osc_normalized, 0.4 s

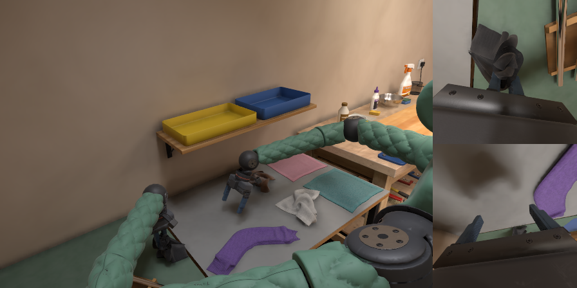R 761 87 79, 1 47 -88, -100 3 0, 100. L 760 428 69, -1 5 -100, -2 100 5, 15. Camera -50 678 856, 75 -49 -43, -57 -82 -6

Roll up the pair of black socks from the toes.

[-0.001, 0.006, 0.000, 0.000, 0.000, 0.001, -0.82, -0.003, -0.047, -0.039, 0.000, 0.000, 0.001, 0.87]
